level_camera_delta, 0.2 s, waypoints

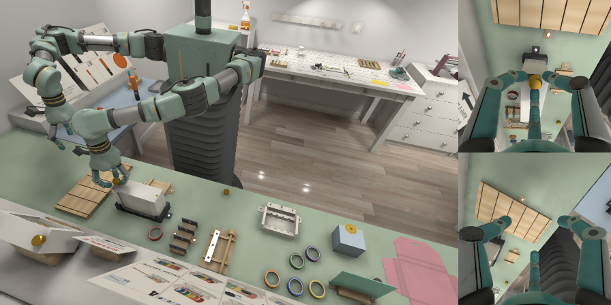R -550 553 627, -2 100 -3, 30 4 95, 85, tips 0 -51 147, 44 25 147, -43 25 146. L -354 602 477, 0 100 0, -33 0 94, 30, tips 0 24 146, 20 -12 147, -20 -11 146. Base. Camera 742, 4 68 73, 100 -6 0

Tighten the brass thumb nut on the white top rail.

R500500500t500500500i500500500m500500500 L500500500500423500502t500501501i501500500m500500500 B500500500
